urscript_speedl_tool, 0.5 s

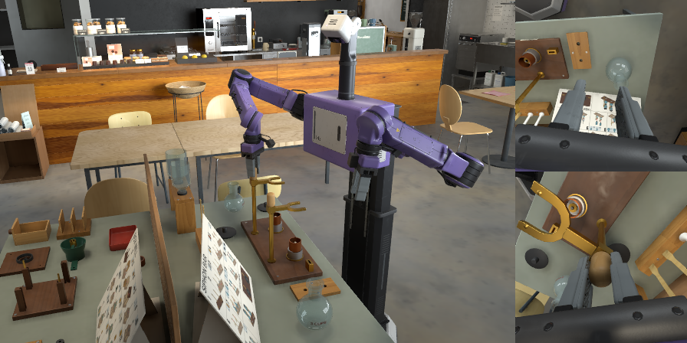R -28 628 1634, 1 100 0, -48 0 -88, 26. L 278 528 1192, -15 99 -1, 4 0 -100, 40. Base. Camera 917, -1 36 93, 100 2 0

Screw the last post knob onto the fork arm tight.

speedl(in_tool([0.001, 0.000, -0.002, 0.00, 0.00, 2.00]), a=5) # right
rq_move(255) # right
speedl(in_tool([0.000, 0.000, 0.000, 0.00, 0.00, 0.00]), a=5) # left
rq_move(147) # left
set_base([0.000, 0.000, 0.000])
